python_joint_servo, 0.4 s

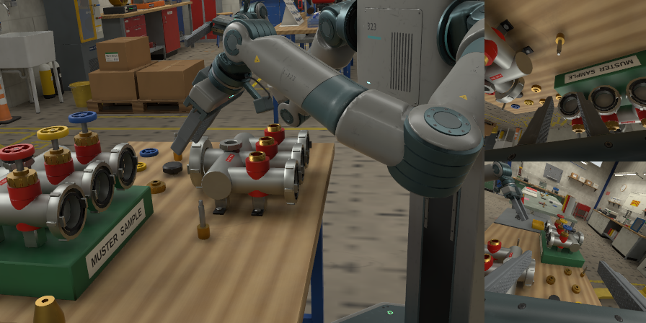R joints -9 42 74 136 -72 87 -24, 372 -457 331, 83 50 -25, 55 -81 21, 128. L joints 73 32 -60 112 77 -73 19, 623 -7 218, 27 -61 -75, 84 53 -12, 45. Torso joints 683. Base. Camera 950 925 513, -40 -85 -33, -89 45 -6
right.servo_j([-0.156, 0.733, 1.286, 2.375, -1.254, 1.520, -0.414])
right.gripper.move(0.128)
left.servo_j([1.270, 0.553, -1.056, 1.949, 1.342, -1.269, 0.333])
left.gripper.move(0.045)
torso.move(0.683)
base.move(0.000, 0.000, 0.000)

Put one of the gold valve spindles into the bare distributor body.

left.servo_j([1.393, 0.513, -1.298, 2.043, 1.117, -1.328, -0.432])
